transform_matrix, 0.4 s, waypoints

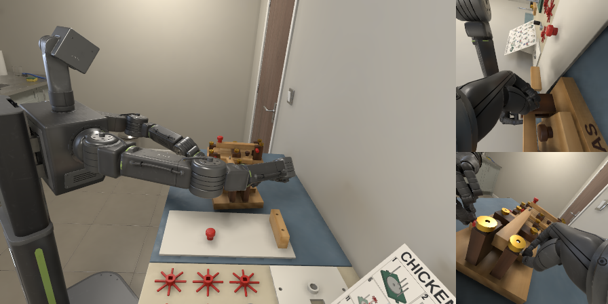R 556 -415 953, -1 33 -95, 59 76 26, 5, tips 14 27 104, 14 51 106, 6 38 53, -9 36 47, -18 35 43. L 453 -332 946, 55 -43 -72, 38 89 -24, 0, tips 13 -34 104, 20 -41 105, 6 -41 105, -8 -34 51, -18 -34 46. Base. Camera -196 -895 1469, 70 59 -41, 67 -74 10
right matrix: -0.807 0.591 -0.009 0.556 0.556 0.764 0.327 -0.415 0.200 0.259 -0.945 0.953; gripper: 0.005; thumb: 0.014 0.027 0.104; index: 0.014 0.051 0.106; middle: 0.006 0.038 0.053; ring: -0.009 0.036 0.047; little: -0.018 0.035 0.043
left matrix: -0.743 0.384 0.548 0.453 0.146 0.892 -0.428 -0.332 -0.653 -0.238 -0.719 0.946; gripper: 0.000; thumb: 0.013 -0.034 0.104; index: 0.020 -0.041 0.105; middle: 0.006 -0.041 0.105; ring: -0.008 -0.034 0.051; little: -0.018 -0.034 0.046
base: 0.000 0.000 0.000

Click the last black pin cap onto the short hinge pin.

right matrix: -0.807 0.591 -0.009 0.554 0.556 0.764 0.327 -0.414 0.200 0.259 -0.945 0.954; gripper: 0.000; thumb: 0.015 0.038 0.101; index: 0.015 0.040 0.102; middle: 0.005 0.037 0.054
left thumb: 0.013 -0.038 0.103; index: 0.019 -0.038 0.104; middle: 0.005 -0.039 0.104; little: -0.017 -0.034 0.046
